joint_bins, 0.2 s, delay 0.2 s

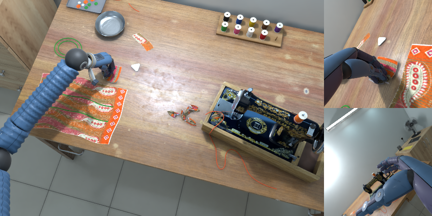R joints 51 40 -21 126 -121 52 -77, 660 -100 496, 14 99 -6, 99 -14 0, 116, tips 15 -27 139, 23 111 142, 6 111 142, -11 111 137. L joints 6 60 18 81 59 -70 -5, 596 881 16, -8 -1 -100, -97 -22 8, 0, tips 15 -36 143, 24 -47 143, 6 -44 143, -10 -43 138. Torso joints 325. Camera 512 181 1337, 15 31 -94, 86 -50 -2

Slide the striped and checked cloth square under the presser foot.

128 128 128 128 128 128 128 255 128 128 128 128 128 128 128 128 128 128 128 128 128 128 128 128 128 128 128 0 128 127 128 128 129 128 128 128 128 128 128 128 128
